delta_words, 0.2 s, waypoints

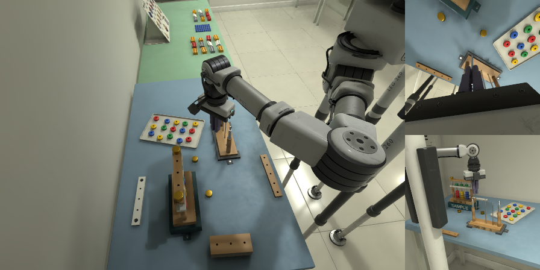R 26 541 516, 0 100 1, -78 0 63, 4. Base. Camera 1521, -3 75 67, 100 4 0

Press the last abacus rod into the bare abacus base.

R right 35 down 14 away 37 tipaway 0 close 4 B500500500
